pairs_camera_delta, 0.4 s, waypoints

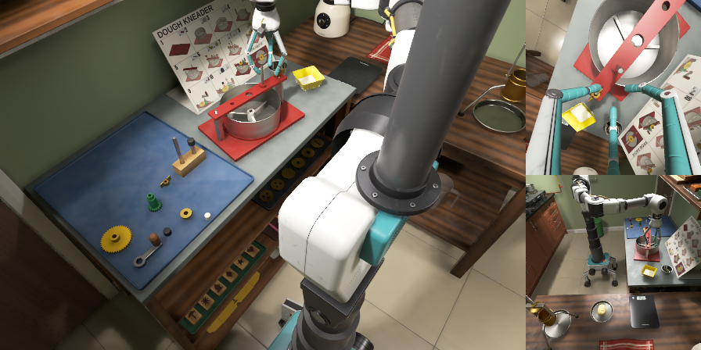R 17 -349 1162, 5 63 77, -76 -47 44, 50, tips 0 -34 200, 27 16 199, -26 15 199. Base. Camera 1677, -5 -63 -78

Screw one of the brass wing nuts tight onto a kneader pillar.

position x=-5 y=-19 z=+16 rotation rx=+1.8 ry=+0.2 rz=-0.2 grip=-4 thumb thumb_x=+0 thumb_y=+6 thumb_z=-1 index index_x=+0 index_y=+0 index_z=+0 middle middle_x=+0 middle_y=+0 middle_z=+0 | base forward=+0 left=+0 turn_left=+0.0
